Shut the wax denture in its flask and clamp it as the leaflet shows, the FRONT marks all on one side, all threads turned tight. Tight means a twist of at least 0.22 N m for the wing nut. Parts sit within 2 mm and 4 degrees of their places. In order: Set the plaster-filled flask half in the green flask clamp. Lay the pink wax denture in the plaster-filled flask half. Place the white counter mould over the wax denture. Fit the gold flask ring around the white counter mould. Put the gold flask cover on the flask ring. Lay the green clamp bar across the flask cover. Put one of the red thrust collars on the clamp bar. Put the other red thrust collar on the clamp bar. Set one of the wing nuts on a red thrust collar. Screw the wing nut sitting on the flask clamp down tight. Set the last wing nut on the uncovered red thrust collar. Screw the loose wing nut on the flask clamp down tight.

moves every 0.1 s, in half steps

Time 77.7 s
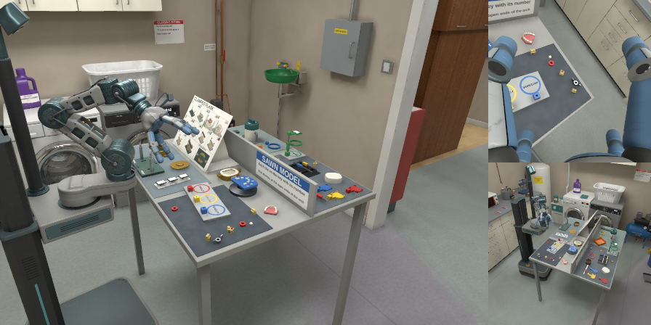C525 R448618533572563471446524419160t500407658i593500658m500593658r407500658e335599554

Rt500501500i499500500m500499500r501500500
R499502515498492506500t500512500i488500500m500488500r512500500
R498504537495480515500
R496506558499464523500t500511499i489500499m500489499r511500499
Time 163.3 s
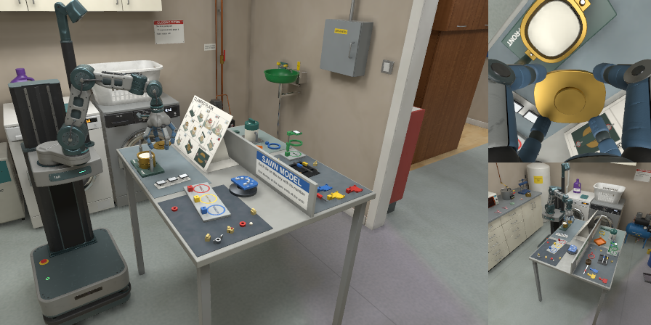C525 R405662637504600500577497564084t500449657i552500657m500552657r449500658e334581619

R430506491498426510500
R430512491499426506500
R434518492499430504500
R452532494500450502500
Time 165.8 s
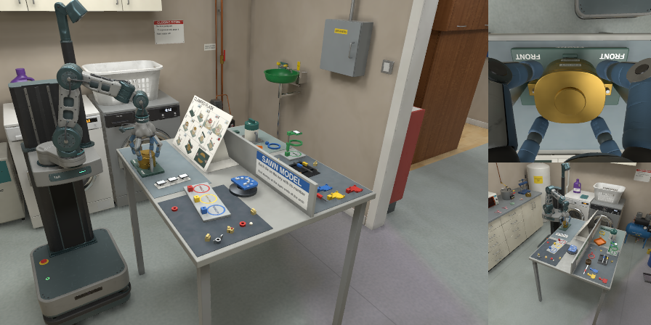C525 R387673634499600500522500598096t500442657i558500658m500557657r443500658e325580614

hold
R500488500t500512500i488500500m500488500r512500500
R500470500
R501446496499500496500t500512500i488500500m500488500r512500500
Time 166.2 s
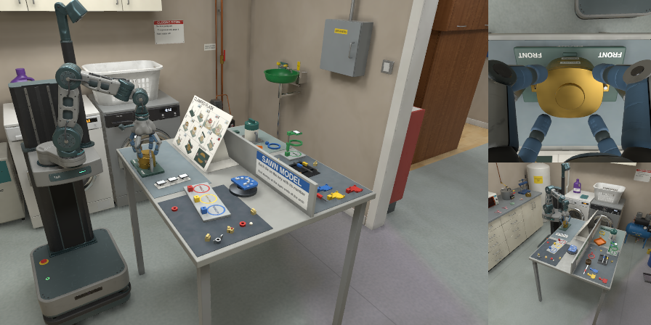C525 R387669634500600500522500598078t500452657i549500658m500549657r451500658e324579613

R509428490498498485500t500502499i496500499m500496499r504500499
R517418480496496468500t500509498i486500497m500486497r514500497
R527418468494494449500t500503500i495500499m500496500r505500499
R534422457493492438500t500510498i485500496m500486497r515500496
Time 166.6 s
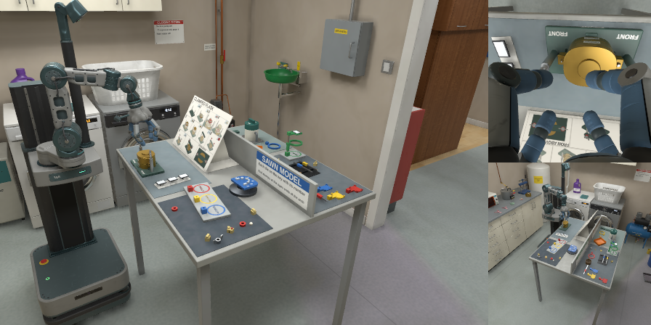C525 R393652629527596498518497598062t500459656i540500656m500540656r461500656e311578608

R539426450489492435500t500498501i503500501m500504501r496500501
R539438452488492441500i505500502r495500502
R532454463489494452500m500507502
R520474476493496469500t500498501
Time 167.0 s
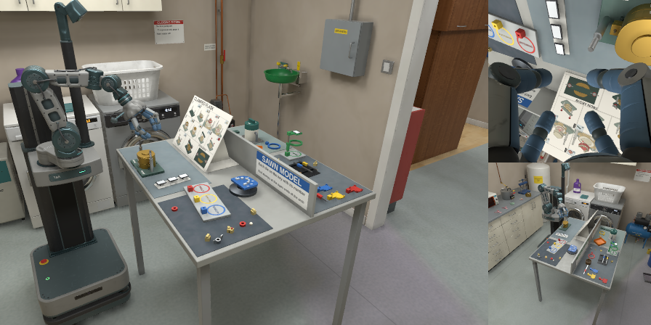C525 R401640620562579494512498599067t500457657i543500657m500543657r458500657e296580600

R511490490
R504498499499500496500
R500500502
hold
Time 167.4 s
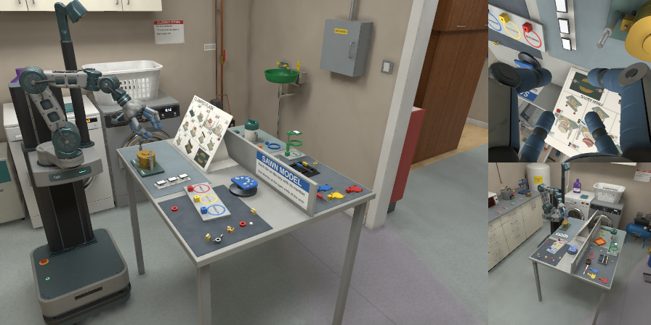C525 R402639620564576493512499599068t500456658i543500658m500543657r457500658e294581599

B500500499
B498500496
B495500490
B491500483
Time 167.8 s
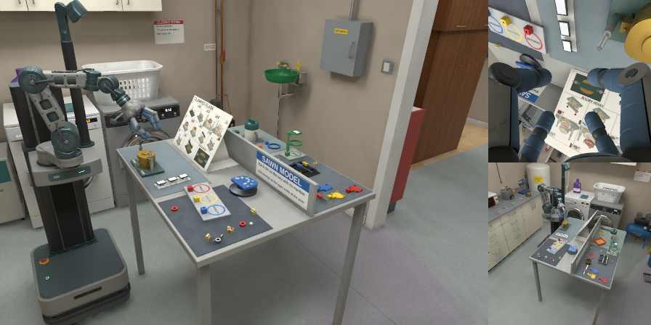C525 R401639619564576493513499599068t500456658i543500658m500543657r457500658e293581599

B487500476
B483500469
B480501463
R498500498 B476501457
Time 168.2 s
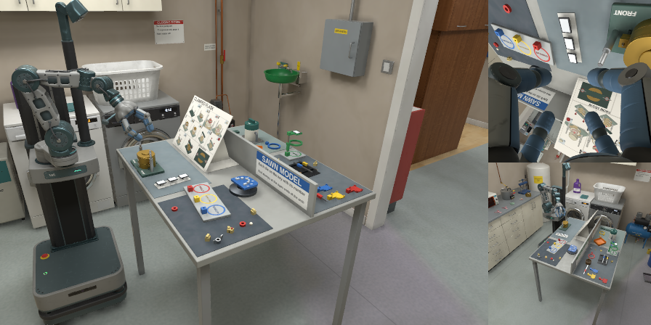C525 R393639612563576486523499597068t500456658i543500658m500543657r457500658e285581603

B473501452
B470501447
B468502441
B465502436
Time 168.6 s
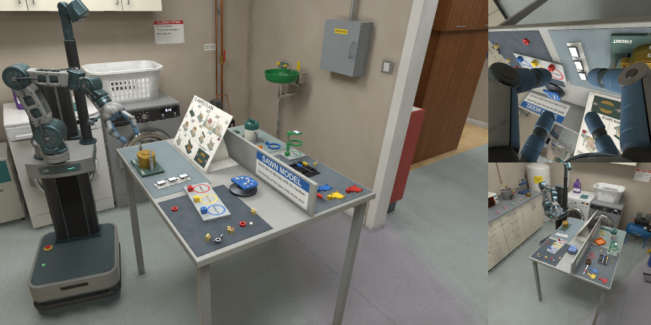C525 R379639603560576475540499592068t500456658i543500658m500543657r457500658e272581613

B462502432
R500498500 B460503429
B458503425
B457503423
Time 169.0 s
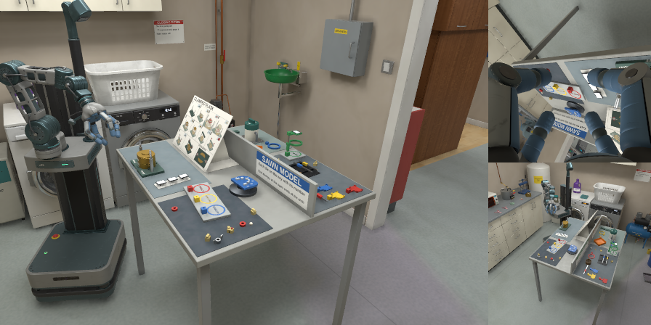C525 R358639595553576463559499581068t500457658i543500658m500543657r457500658e256581628

B456504421
B455504418
B454504419
B453504419
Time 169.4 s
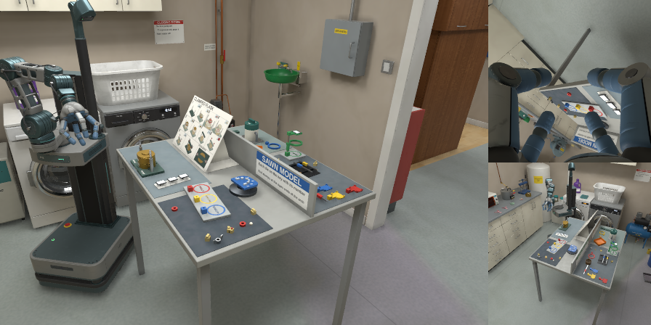C525 R334639592542576451577499563068t500457658i543500658m500543657r457500658e243581649

B453504418
B454504418
B455504419
B455504421
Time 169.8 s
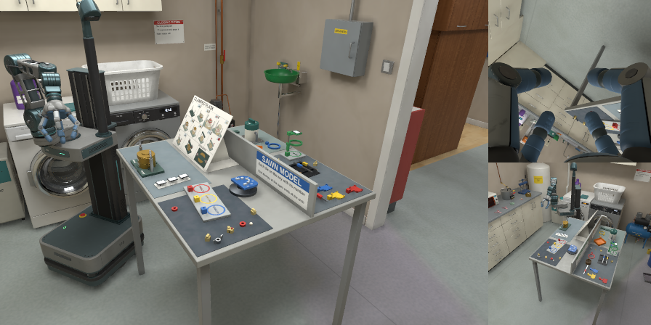C525 R309639596528576442591499542068t500457658i543500658m500543657r457500658e236581674

B456504424
B458504427
B460503430
B462503434
